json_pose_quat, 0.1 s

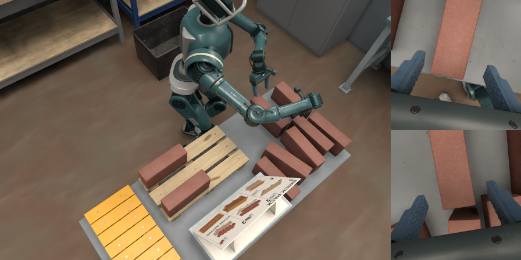R 513 -194 210, -32 26 -91, 64 77 -1, 78. L 364 -75 206, 30 -28 -91, -65 -76 2, 78. Base. Camera 130 -1166 1536, -5 50 -86, 99 17 4
{"right": {"position": [0.513, -0.194, 0.210], "rotation": [0.199, -0.332, -0.920, -0.067], "gripper": 0.078}, "left": {"position": [0.364, -0.075, 0.206], "rotation": [0.080, 0.919, -0.334, 0.193], "gripper": 0.078}, "base": [0.000, 0.000, 0.000]}

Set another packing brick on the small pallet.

{"right": {"position": [0.508, -0.192, 0.195], "rotation": [0.199, -0.336, -0.918, -0.068]}, "left": {"position": [0.369, -0.077, 0.192]}}
